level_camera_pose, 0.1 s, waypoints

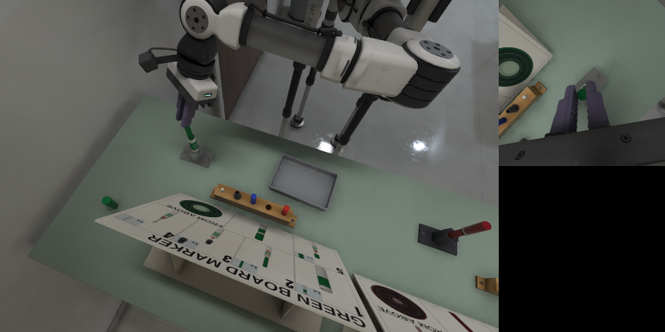R -139 464 351, -32 92 -24, -60 0 80, 12. Camera 644, 2 89 45, 100 -2 0
R465616338468592476440500580012

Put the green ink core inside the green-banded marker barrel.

R465621338468592476440500580010
